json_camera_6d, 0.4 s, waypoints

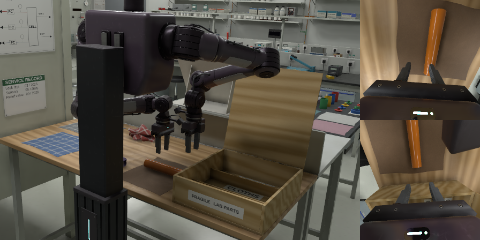R 50 116 1587, -5 96 27, 58 -20 79, 49. L -79 130 1722, -4 96 27, -58 20 -79, 48. Base. Camera 1544, 4 -96 -28
{"right": {"position": [0.050, 0.116, 1.587], "rotation": [-0.814, -0.194, 0.547, 0.579, -0.196, 0.792], "gripper": 0.049}, "left": {"position": [-0.079, 0.130, 1.722], "rotation": [0.816, 0.189, -0.547, -0.577, 0.198, -0.792], "gripper": 0.048}, "base": [0.000, 0.000, 0.000]}

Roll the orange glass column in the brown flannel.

{"right": {"position": [0.043, 0.131, 1.681], "rotation": [-0.814, -0.195, 0.547, 0.579, -0.193, 0.793], "gripper": 0.045}, "left": {"position": [-0.075, 0.139, 1.774], "rotation": [0.815, 0.193, -0.546, -0.578, 0.202, -0.791], "gripper": 0.045}, "base": [0.000, 0.000, 0.000]}
